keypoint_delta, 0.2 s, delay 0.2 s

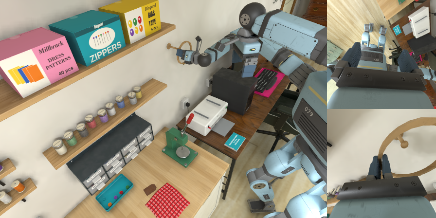R 49 542 1098, -75 0 66, 60 40 69, 8. L 256 389 641, 0 100 0, -6 0 100, 94. Camera 2010, -6 67 74, 100 9 0

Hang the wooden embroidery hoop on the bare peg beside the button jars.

R462501539504504506494497494 L500500500
